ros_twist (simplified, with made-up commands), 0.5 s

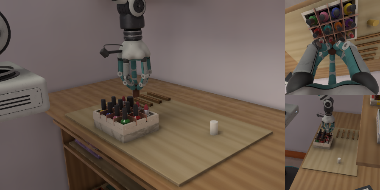R 494 27 1017, 0 1 -100, 92 40 0, 16, tips 0 -16 145, 14 -4 145, 9 13 146, -11 13 146, -16 -5 146. Base. Camera -30 -738 1270, 56 78 -30, 80 -60 -5

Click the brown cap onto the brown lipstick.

twist: {linear: {x: 0.000, y: -0.012, z: -0.006}, angular: {x: 0.00, y: 0.00, z: 0.02}}
gripper: {position: 0.022}
thumb: {thumb_x: 0.000, thumb_y: 0.000, thumb_z: 0.000}
index: {index_x: -0.002, index_y: 0.000, index_z: -0.001}
middle: {middle_x: 0.000, middle_y: 0.000, middle_z: 0.000}
ring: {ring_x: 0.000, ring_y: 0.000, ring_z: 0.000}
little: {little_x: 0.000, little_y: 0.000, little_z: 0.000}
cmd_vel: {linear: {x: 0.000, y: 0.000}, angular: {z: 0.000}}
